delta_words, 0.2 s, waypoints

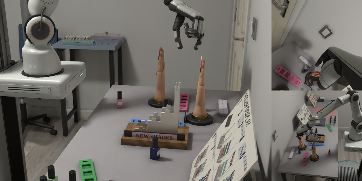R 222 351 1576, -4 98 -19, 98 1 -18, 27, tips 22 32 177, 22 100 178, 9 62 105, -14 57 94, -30 55 84. Base. Camera 627, 0 33 94, 100 1 0

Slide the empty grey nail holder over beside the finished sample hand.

R right 46 down 27 away 6 tipnear 5 close 1t500500500i500500500m500500500r500500500l500500500 B500500500
